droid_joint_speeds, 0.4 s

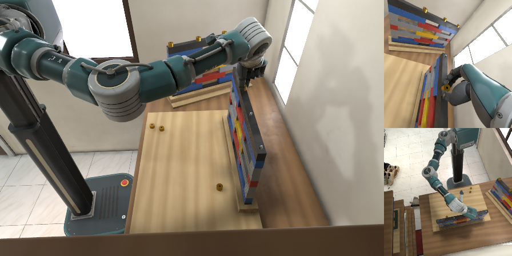R joints 82 40 -73 63 102 -70 -41, 676 -183 298, -2 -1 -100, 51 86 -2, 15, tips 15 32 124, 23 62 124, 6 62 125, -10 40 63, -21 40 56. Torso joints 769. Base. Camera 417 -797 743, 11 71 -70, 99 -17 -2

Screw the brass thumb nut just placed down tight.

[0.12, 0.19, -0.31, 0.74, -1.19, 0.27, 2.49, 1.00, 0.000, 0.006, -0.001, 0.000, -0.003, 0.001, 0.000, -0.001, 0.003, 0.000, 0.002, -0.009, -0.001, 0.000, -0.007, 0.000, 0.000, 0.000, 0.000]
